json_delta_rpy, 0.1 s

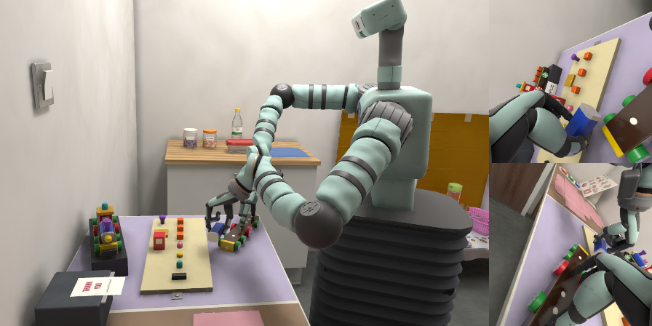R 391 112 38, 0 0 -100, 12 99 0, 58, tips 13 -11 103, 13 82 105, 6 36 62. L 437 272 67, 0 21 -98, -100 -4 0, 14, tips 14 -20 104, 13 -56 105, 6 -38 54. Base. Camera 145 1145 517, 24 -93 -27, -96 -26 5

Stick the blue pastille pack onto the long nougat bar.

{"right": {"grip": 0.67}, "left": {"position": {"x": -10.3, "y": -18.3, "z": -0.4}, "rotation": {"roll": -0.1, "pitch": 0.1, "yaw": -2.2}, "grip": 0.00}}
